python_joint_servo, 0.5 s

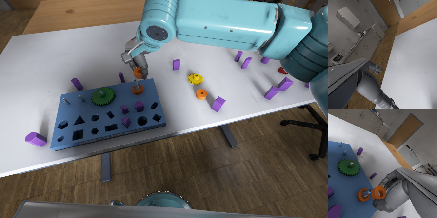R joints 105 7 -89 89 66 -66 48, 536 101 113, 0 -1 -100, 77 64 -1, 33, tips 15 22 124, 22 71 125, 4 71 125. L joints 120 96 -77 126 66 -114 79, 373 516 221, 0 0 -100, -44 -90 0, 96, tips 15 12 123, 21 -106 124, 4 -106 125. Torso joints 208. Camera 182 4 428, 55 3 -83, 5 -100 0
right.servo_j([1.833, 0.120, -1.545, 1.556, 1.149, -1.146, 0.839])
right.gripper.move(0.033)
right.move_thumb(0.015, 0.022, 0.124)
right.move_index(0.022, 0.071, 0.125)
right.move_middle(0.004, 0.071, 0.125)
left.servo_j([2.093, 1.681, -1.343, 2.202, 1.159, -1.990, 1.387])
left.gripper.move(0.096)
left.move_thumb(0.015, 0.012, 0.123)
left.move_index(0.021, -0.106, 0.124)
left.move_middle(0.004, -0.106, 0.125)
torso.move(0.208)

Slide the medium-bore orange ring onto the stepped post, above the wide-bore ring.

right.servo_j([1.781, 0.066, -1.579, 1.551, 1.069, -1.129, 0.908])
right.gripper.move(0.018)
right.move_thumb(0.017, 0.036, 0.121)
right.move_index(0.020, 0.063, 0.123)
right.move_middle(0.004, 0.065, 0.124)
